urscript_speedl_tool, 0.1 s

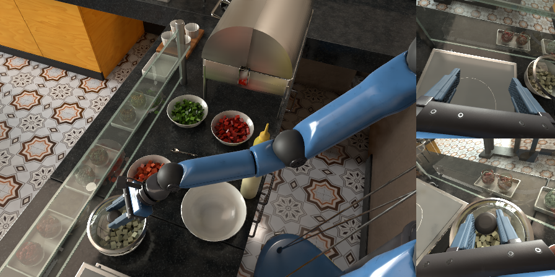R -257 828 337, -77 59 -25, -31 0 95, 40. L -262 762 56, -66 71 25, 35 0 94, 94. Camera 999, 1 80 60, 100 -1 0

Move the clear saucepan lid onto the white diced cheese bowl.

speedl(in_tool([-0.031, 0.006, 0.059, 0.00, 0.00, 0.00]), a=5) # right
rq_move(173) # right
speedl(in_tool([0.000, 0.000, 0.000, 0.00, 0.00, 0.00]), a=5) # left
rq_move(0) # left
